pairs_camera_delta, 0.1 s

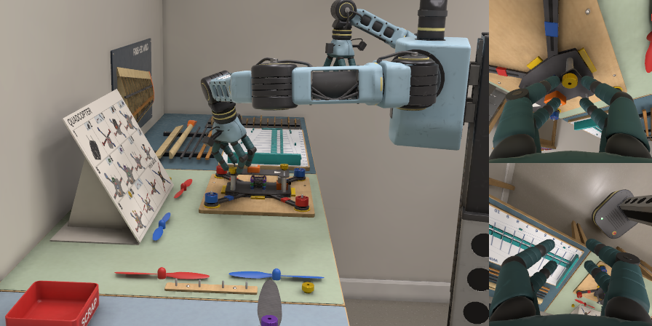R 294 -249 1962, -2 97 26, 45 24 -86, 42, tips 19 -29 131, 19 29 131, -19 29 131, -19 -29 131. L -21 2 1634, 19 84 50, -79 -17 59, 28, tips 19 22 131, 19 -22 131, -19 -23 131, -19 22 131. Base. Camera 509, 2 -97 -26

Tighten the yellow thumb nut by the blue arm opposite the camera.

R: position x=+0 y=+0 z=+0 thumb thumb_x=+0 thumb_y=-1 thumb_z=+1 index index_x=+0 index_y=+0 index_z=+0 middle middle_x=+0 middle_y=+0 middle_z=+0 ring ring_x=+0 ring_y=+0 ring_z=+0 | L: position x=-8 y=-1 z=+3 rotation rx=+1.1 ry=-36.1 rz=-9.9 grip=+1 thumb thumb_x=+0 thumb_y=+0 thumb_z=+0 index index_x=+0 index_y=-1 index_z=+0 middle middle_x=+0 middle_y=+1 middle_z=+0 ring ring_x=+0 ring_y=+0 ring_z=+0 | base forward=+0 left=+0 turn_left=+0.0
